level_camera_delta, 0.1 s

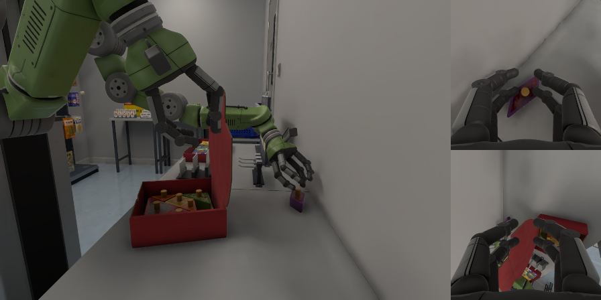R -39 54 384, 44 85 29, -85 50 -17, 24, tips 18 -20 146, 18 20 147, -18 20 147, -18 -20 146. L 220 247 670, 40 65 -65, -85 0 -52, 24, tips 18 20 146, 18 -20 146, -18 -20 147, -18 20 147. Base. Camera 1083, 0 23 97, 100 -1 0

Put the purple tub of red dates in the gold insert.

R500500500500500500501t500500500i500500499m500500501r500500500 L500516500500500500500i500500500m500500500r500500500
